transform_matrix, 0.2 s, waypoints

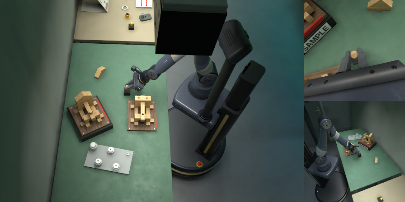R 410 298 73, 56 37 -74, 55 -83 0, 18. Base. Camera -203 1100 1620, 24 -45 -86, -81 -58 8
matrix: 0.619 0.554 0.556 0.410 0.412 -0.832 0.371 0.298 0.668 -0.001 -0.744 0.073; gripper: 0.018
base: 0.000 0.000 0.000

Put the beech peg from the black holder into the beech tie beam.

matrix: 0.619 0.554 0.556 0.411 0.411 -0.832 0.372 0.297 0.669 -0.001 -0.743 0.090; gripper: 0.009
